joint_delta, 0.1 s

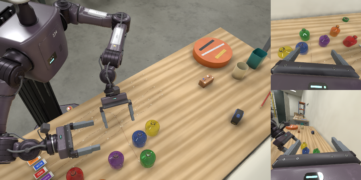R joints -6 42 48 120 -66 14 -134, 494 -348 287, 81 58 -7, 58 -77 26, 110. L joints 84 14 -85 96 -46 -26 -75, 527 -187 136, 46 -61 -65, -80 -60 0, 110. Torso joints 682. Camera 734 -666 1023, -17 59 -79, 95 31 2

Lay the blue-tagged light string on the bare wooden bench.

L501502502504497501503500
